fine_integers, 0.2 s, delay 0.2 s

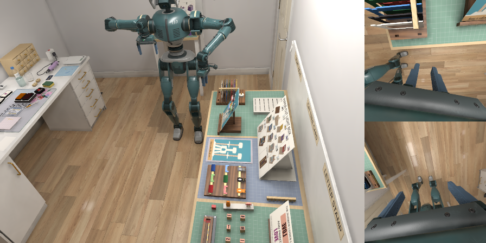R 406 -88 408, 0 0 -100, 0 -100 0, 110. L 477 305 189, 0 0 -100, 96 -29 -1, 30. Base. Camera 2129 578 1283, -73 -22 -65, -17 98 -13
40632,-8838,40761,-31412,17,-26,11000,47732,30456,18891,-25211,-18648,12,2990,0,0,0

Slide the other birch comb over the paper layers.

40732,-8798,40705,-31412,16,-11,11000,47793,30472,18842,-25206,-18644,30,2990,4039,-1321,206
